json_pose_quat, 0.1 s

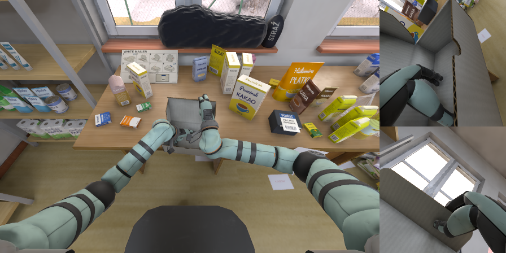R 550 -45 990, 92 14 -37, 38 -5 92, 0, tips 14 36 103, 18 47 105, 3 47 105. L 495 32 772, 17 8 -98, -48 88 -1, 80, tips 10 7 104, 17 -88 105, 3 -84 105. Base. Head 0 48. Camera 111 0 1398, 60 0 -80, 0 -100 0
{"right": {"position": [0.550, -0.045, 0.990], "rotation": [0.341, 0.572, 0.598, 0.446], "gripper": 0.000, "thumb": [0.014, 0.036, 0.103], "index": [0.018, 0.047, 0.105], "middle": [0.003, 0.047, 0.105]}, "left": {"position": [0.495, 0.032, 0.772], "rotation": [0.090, -0.247, 0.965, 0.017], "gripper": 0.080, "thumb": [0.010, 0.007, 0.104], "index": [0.017, -0.088, 0.105], "middle": [0.003, -0.084, 0.105]}, "base": [0.000, 0.000, 0.000], "head": [0.002, 0.839]}

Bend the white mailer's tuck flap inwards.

{"right": {"position": [0.547, -0.044, 0.971], "rotation": [0.366, 0.553, 0.588, 0.463], "thumb": [0.013, 0.042, 0.100], "index": [0.017, 0.036, 0.101], "middle": [0.004, 0.041, 0.103]}, "left": {"position": [0.495, 0.034, 0.761], "rotation": [0.083, -0.246, 0.965, 0.028], "thumb": [0.013, 0.008, 0.104], "index": [0.018, -0.087, 0.106], "middle": [0.003, -0.087, 0.106]}}
